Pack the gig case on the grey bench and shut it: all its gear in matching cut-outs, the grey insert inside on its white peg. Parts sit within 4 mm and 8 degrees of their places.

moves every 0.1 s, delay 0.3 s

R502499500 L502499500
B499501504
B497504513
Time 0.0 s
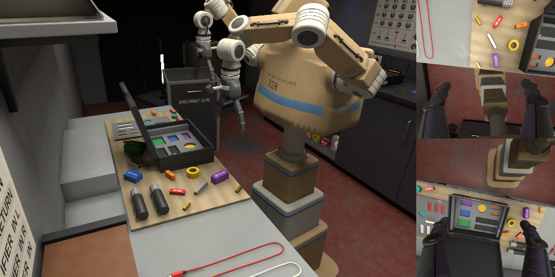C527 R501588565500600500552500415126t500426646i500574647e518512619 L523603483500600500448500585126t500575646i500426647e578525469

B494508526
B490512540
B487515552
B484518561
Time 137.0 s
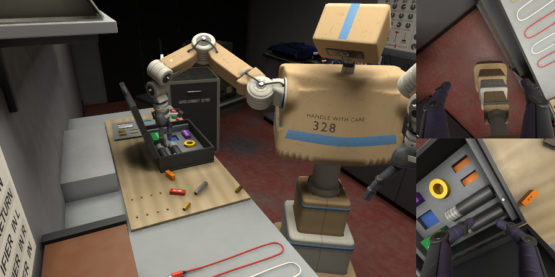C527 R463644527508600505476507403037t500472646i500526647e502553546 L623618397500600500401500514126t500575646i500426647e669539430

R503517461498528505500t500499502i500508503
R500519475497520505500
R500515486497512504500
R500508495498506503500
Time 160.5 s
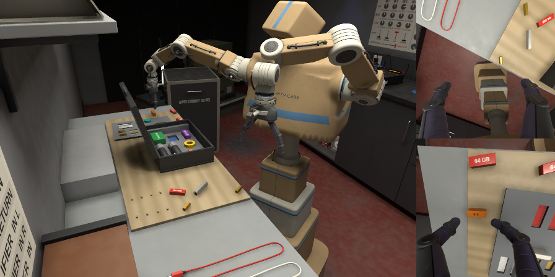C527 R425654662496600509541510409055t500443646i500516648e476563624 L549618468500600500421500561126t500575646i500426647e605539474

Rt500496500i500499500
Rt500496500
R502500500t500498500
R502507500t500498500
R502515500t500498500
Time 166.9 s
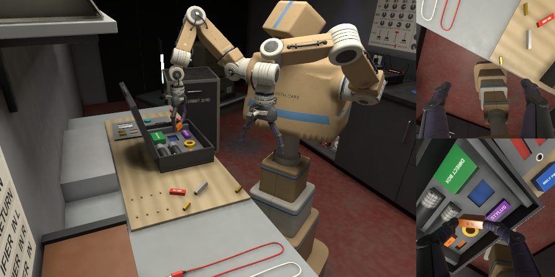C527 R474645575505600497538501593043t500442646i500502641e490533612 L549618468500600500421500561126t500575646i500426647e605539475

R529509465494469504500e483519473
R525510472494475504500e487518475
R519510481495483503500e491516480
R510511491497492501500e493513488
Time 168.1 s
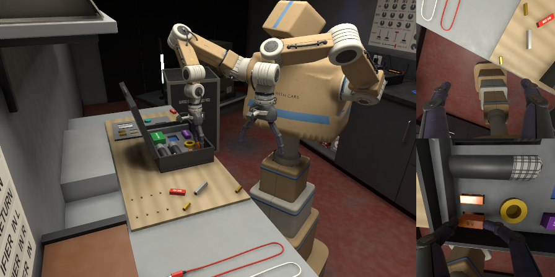C527 R493656549504600491462510592043t500442646i500502641e476549593 L549618468500600500421500561126t500575646i500426647e605539475

hold
R501499500
R500499501
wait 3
R504500498
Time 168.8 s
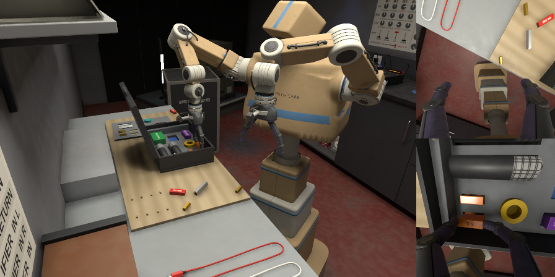C527 R492656549504600491462510592043t500442646i500502641e476549593 L549618468500600500421500561126t500575646i500426647e605539475

R505503497500499500500
R505504497
R503504499
R502505500
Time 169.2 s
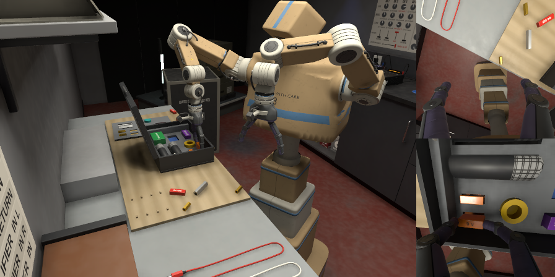C527 R493657549504600491462510592043t500442646i500502641e476549593 L549618468500600500421500561126t500575646i500426647e605539475

R502506500
R502507500
R501507500
R501506500
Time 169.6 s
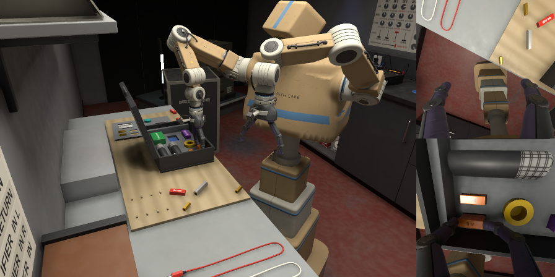C527 R494660548504600491462510592043t500442646i500502641e475551589 L549618468500600500421500561126t500575646i500426647e605539475

hold
hold
R502499501
hold
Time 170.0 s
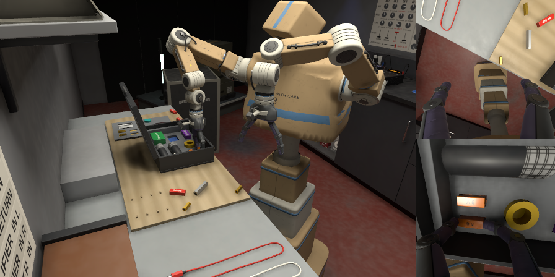C527 R494663548504600491462510592043t500442646i500502641e474553588 L549618468500600500421500561126t500575646i500426647e605539475

hold
Rt500496500i500510504
Rt500494499i500511505
Rt500493499i500511505
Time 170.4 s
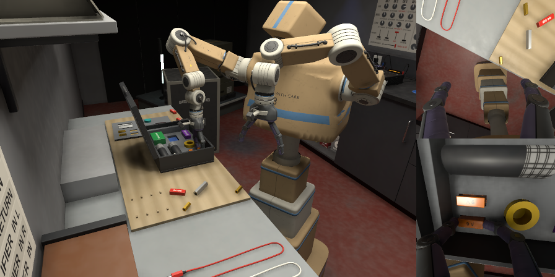C527 R494663548504599491462510592043t500442646i500502641e474553588 L549618468500600500421500561126t500575646i500426647e605539475

Rt500494499i500510503
Rt500493498i500511503
Ri500511503
Rt500492498i500512504
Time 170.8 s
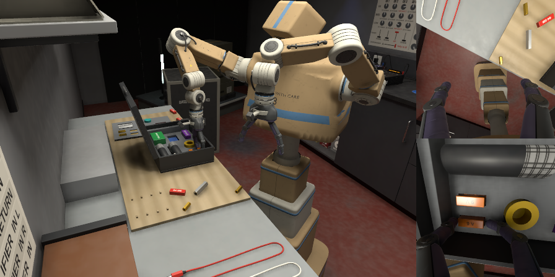C527 R494663548504600491462510592053t500439646i500509644e474553588 L549618468500600500421500561126t500575646i500426647e605539475

Rt500493498
hold
Rt500494499i500509503
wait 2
R501492500
R501484500
R502477499t500499500i500495499
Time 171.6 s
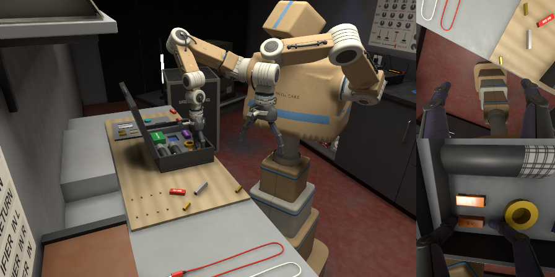C527 R494663548504600491462510592057t500439646i500513644e474553588 L549618468500600500421500561126t500575646i500426647e605539475

R503475498t500498500
R502481499i500493498
R501489500t500499500
R501495500t500502501i500500501
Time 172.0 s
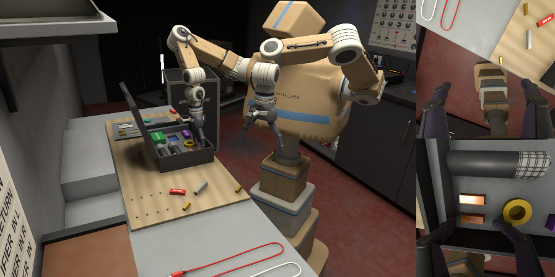C527 R494656548504600491462510592063t500438646i500517646e476547592 L549618468500600500421500561126t500575646i500426647e605539475

hold
Rt500503500
hold
R500498501501501500500t500521500i500518501
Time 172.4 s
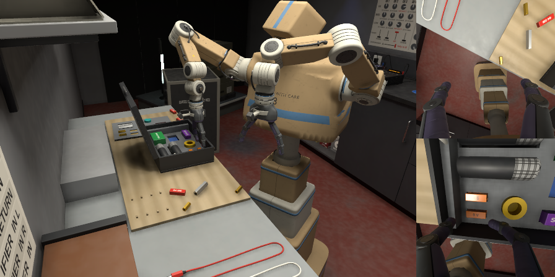C527 R494653548504600491462510592059t500437646i500513645e477546593 L549618468500600500421500561126t500575646i500426647e605539475

R496497507502505499500t500523500i500524500
R489496516503510497500t500520500
R481493530505518495500e496510538
R474491541506525493500i500505500e498514550
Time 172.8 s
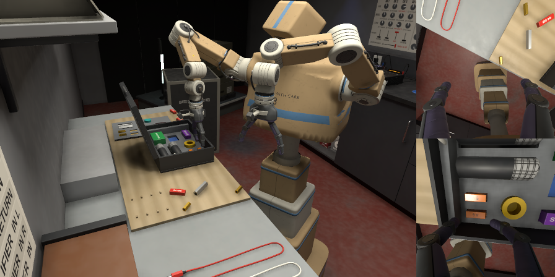C527 R493652549504600492464509593054t500454647i500525647e477546594 L549618468500600500421500561126t500575646i500426647e605539475

R473490550506531495500
R474489555505533497500
R479490554504531499500
R484491551504529501500e520509545
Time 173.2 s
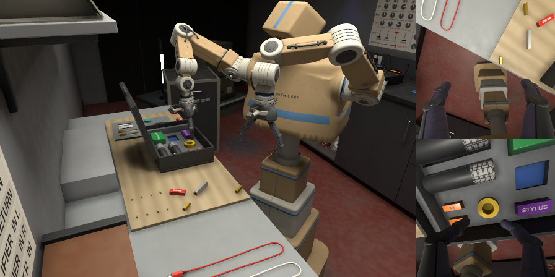C527 R483650565511599496498504600058t500462646i500537647e477551615 L549618468500600500421500561126t500575646i500426647e605539475

R487491551504529502500e529488535
R488490556503531504500e538478533
R489493560503533505500
R491498562503535505500
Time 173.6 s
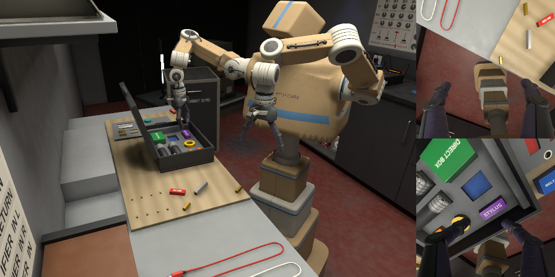C527 R476647583511599495535501594058t500463646i500537647e483558633 L549618468500600500421500561126t500575646i500426647e605539474

R494505559503534504500
R496513552504531503500
R498516540505524501500
R500513527504516500500
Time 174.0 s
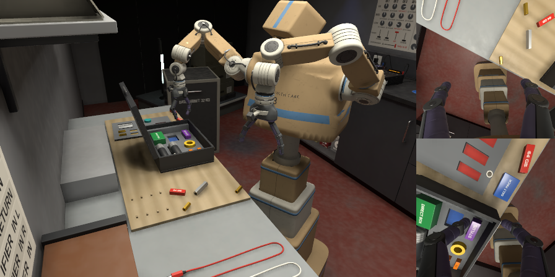C527 R471646608502600495575502566058t500463646i500537647e500550646 L549618468500600500421500561126t500575646i500426647e605539474

R501507515503508500500
R501503507502504501500
R501500503
hold
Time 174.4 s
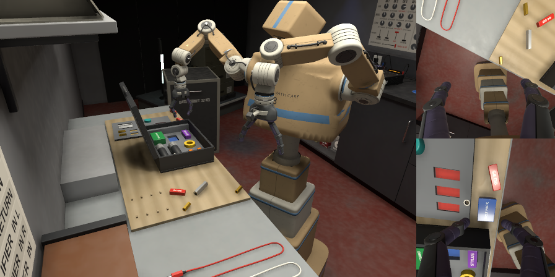C527 R469652623500600499592500540058t500463646i500537647e506550651 L549618468500600500421500561126t500575646i500426647e605539474

R502498500500500500500
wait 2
R501508500500501500500
R501517500499502500500
R501524500
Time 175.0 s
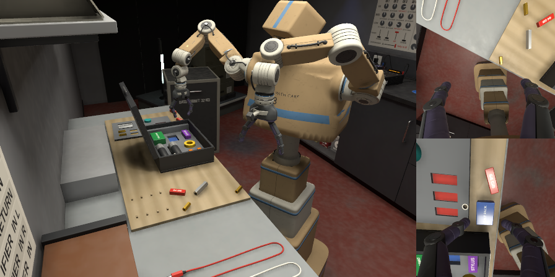C527 R469652624500600500592500539058t500463646i500537647e506550651 L549618468500600500421500561126t500575646i500426647e605539474

R502525500
R502517500
R502509500
hold
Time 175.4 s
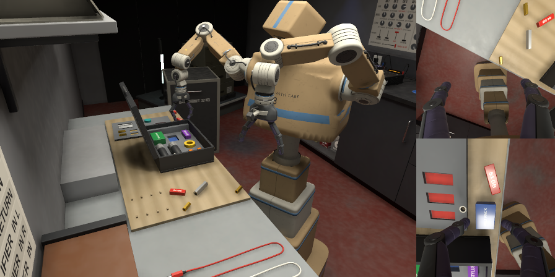C527 R469661624501600499593500537058t500463646i500537647e501555651 L549618468500600500421500561126t500575646i500426647e605539474

hold
hold
Rt500512500i500488500
Rt500503500i500496500
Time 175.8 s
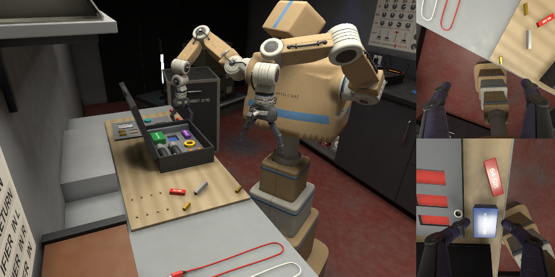C527 R469665624500600499593500537058t500463646i500537647e500556651 L549618468500600500421500561126t500575646i500426647e605539474

Rt500508498i500488498
Rt500505500i500495500
Rt500505500i500495500
Rt500501500i500497500
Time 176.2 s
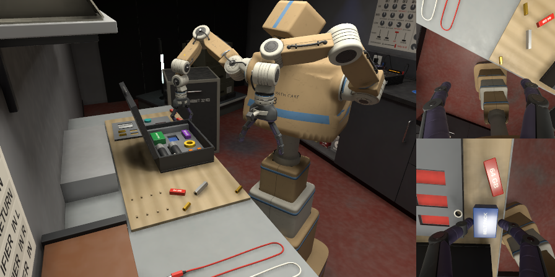C527 R469665624500600499593500537045t500468646i500530646e500556651 L549618468500600500421500561126t500575646i500426647e605539474

Rt500507498i500487497
Rt500513496i500479493
R501494500t500515496i500478493
R501484500t500517495i500477492
R499470496
R496456489
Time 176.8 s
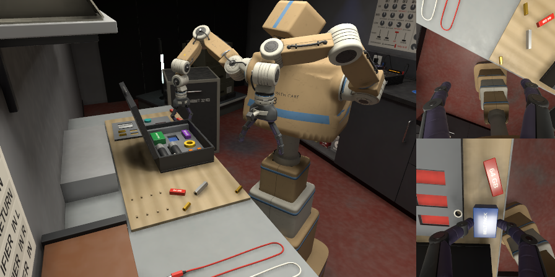C527 R469664624500600499593500537039t500471646i500526646e500556651 L549618468500600500421500561126t500575646i500426647e605539474

R493452478499500499500
R491457465499499499500
R491469452500499499500
R492483442501500500500
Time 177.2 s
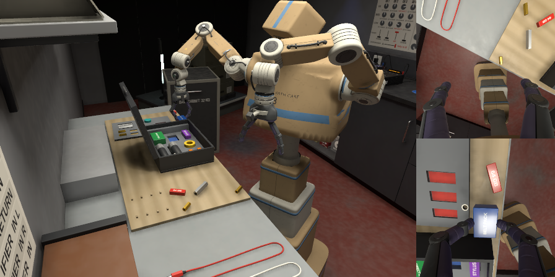C527 R468654622500600499593501537038t500472646i500526646e504551650 L549618468500600500421500561126t500575646i500426647e605539474

R494498439e459508464
R495511441500500500500e459510458
R497520448e463513459
R497527459
